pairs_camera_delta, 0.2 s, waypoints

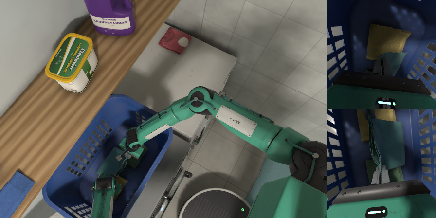R -180 238 1323, -25 52 81, -86 -51 6, 4. L -251 362 1274, -5 21 98, -86 -51 7, 4. Base. Camera 1403, -2 -36 -93

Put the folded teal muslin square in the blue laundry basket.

R: position x=+4 y=+3 z=+4 rotation rx=-0.9 ry=+1.0 rz=-0.4 grip=-3 | L: position x=+2 y=+4 z=+5 rotation rx=-0.8 ry=+0.9 rz=-0.3 grip=-4 | base forward=+0 left=+0 turn_left=+0.0
